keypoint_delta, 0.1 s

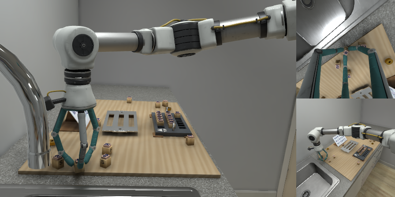R -156 322 581, 0 100 0, -43 0 90, 19, tips 0 -13 198, 16 7 199, -16 7 199. Base. Camera 360, 1 25 97, 100 -5 0

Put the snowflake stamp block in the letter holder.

R501484501494500514507500487t500506499i486495495m514495496 B500500500
